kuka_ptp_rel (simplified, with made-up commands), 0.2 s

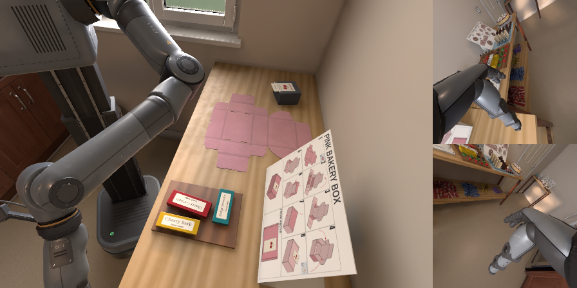R joints -31 110 -21 116 -2 -11 105, 433 -435 1067, 0 0 -100, 100 0 0, 96, tips 17 -13 122, 29 106 123, 6 107 125, -18 107 121. L joints 52 38 -53 85 -147 68 -125, 623 49 1077, 0 0 -100, -100 0 0, 96, tips 17 13 122, 29 -106 123, 6 -107 125, -18 -107 121. Torso joints 883. Base. Camera 797 258 1605, -63 24 -74, 32 95 3

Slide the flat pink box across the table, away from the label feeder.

R: PTP_REL {A1 0.48, A2 -0.16, A3 -0.32, A4 0.23, A5 0.77, A6 -0.29, A7 -0.87}
L: PTP_REL {A1 -0.06, A2 0.19, A3 0.03, A4 0.22, A5 0.04, A6 0.01, A7 0.02}
SET_base({forward -0.1, left 0.0, turn_left 5.49})
